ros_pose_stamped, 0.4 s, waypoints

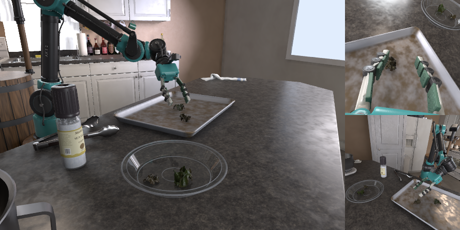R 833 -14 89, 55 -52 -66, -69 -73 0, 62. Camera 1133 -867 338, -34 88 -33, 93 35 0
pose: {position: {x: 0.8327, y: -0.0144, z: 0.0886}, orientation: {x: 0.846, y: -0.336, z: 0.384, w: 0.155}}
gripper: {position: 0.0625}

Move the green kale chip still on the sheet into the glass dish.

pose: {position: {x: 0.7761, y: 0.1312, z: 0.0762}, orientation: {x: 0.869, y: -0.265, z: 0.399, w: 0.123}}
